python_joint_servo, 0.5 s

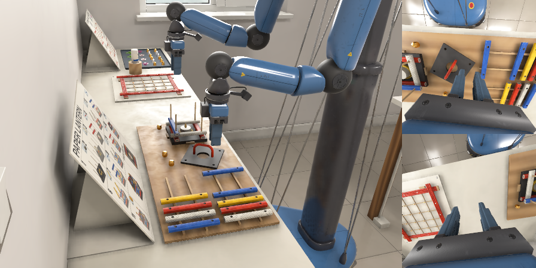R joints 19 7 104 0 -111 -19, 451 -343 169, 1 0 -100, 0 100 0, 45. L joints -11 0 101 0 -101 4, 430 146 108, 0 0 -100, 12 99 0, 22. Torso joints 805. Base. Camera 721 1027 611, -24 -85 -47, -97 25 3
right.servo_j([0.333, 0.123, 1.812, 0.006, -1.931, -0.334])
right.gripper.move(0.045)
left.servo_j([-0.193, 0.002, 1.765, 0.003, -1.764, 0.069])
left.gripper.move(0.022)
torso.move(0.805)
base.move(0.000, 0.000, 0.000)

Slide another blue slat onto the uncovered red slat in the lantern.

left.servo_j([-0.059, -0.071, 1.704, -0.002, -1.633, 0.058])
